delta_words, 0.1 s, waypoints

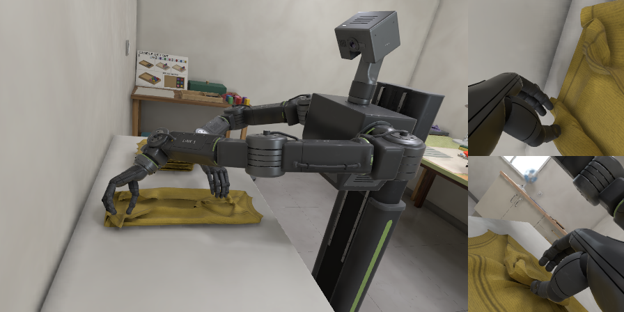R 26 426 742, 25 86 -44, 41 -50 -76, 22, tips 12 22 105, 18 57 105, 3 57 105, -11 57 102, -23 59 92. L -222 435 610, 14 82 -55, 97 0 24, 21, tips 12 -22 104, 18 -56 105, 3 -57 105, -11 -57 102, -23 -58 92. Base. Camera 472, 6 37 93, 99 -15 0

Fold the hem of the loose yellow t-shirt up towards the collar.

R right 0 tipaway 0 open 10t500493500i500507500m500507500r500507500l500507500 L left 2 up 1 away 1 tipaway 0 open 8t500504500i500496500m500496500r500496500l500496500 B500500500
